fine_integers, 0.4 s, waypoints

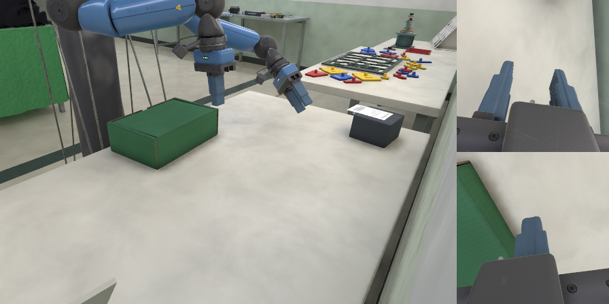R 429 -14 147, 13 3 -99, 98 -14 12, 0. L 538 283 82, 74 -12 -66, 53 -50 69, 44. Base. Camera 893 -633 408, -50 73 -47, 81 58 4
42873,-1355,14686,23232,20154,1815,0,53790,28345,8160,21790,11831,8898,4427,0,0,0

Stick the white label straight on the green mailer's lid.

42747,-1363,14748,23221,20155,1808,0,53662,28346,8177,21888,11770,8999,4427,2607,348,-54
